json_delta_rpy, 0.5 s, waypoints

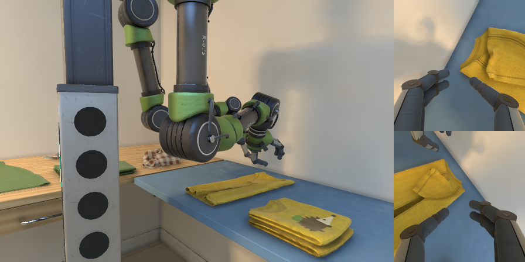R 497 -32 928, 72 19 -66, 67 -44 60, 36, tips 0 -27 145, 12 26 147, -12 26 146. L 585 152 903, 63 -13 -76, -70 -52 -49, 36, tips 0 27 145, 12 -26 147, -12 -26 146. Base. Camera -178 -701 1133, 48 87 -12, 88 -48 2

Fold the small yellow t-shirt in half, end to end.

{"right": {"position": {"x": 51.8, "y": 4.6, "z": 20.7}, "rotation": {"roll": -18.2, "pitch": -11.1, "yaw": 31.7}, "thumb": {"thumb_x": 0.0, "thumb_y": 0.1, "thumb_z": 0.1}, "index": {"index_x": 0.0, "index_y": 0.4, "index_z": 0.2}, "middle": {"middle_x": 0.0, "middle_y": 0.3, "middle_z": 0.1}}, "left": {"position": {"x": -2.9, "y": -9.8, "z": 14.7}, "rotation": {"roll": 16.1, "pitch": -10.4, "yaw": -31.9}, "thumb": {"thumb_x": 0.0, "thumb_y": 0.3, "thumb_z": 0.0}, "index": {"index_x": 0.0, "index_y": -0.9, "index_z": 0.0}, "middle": {"middle_x": 0.0, "middle_y": -0.6, "middle_z": 0.0}}, "base": {"forward": 0.0, "left": 0.1, "turn_left": 0.0}}
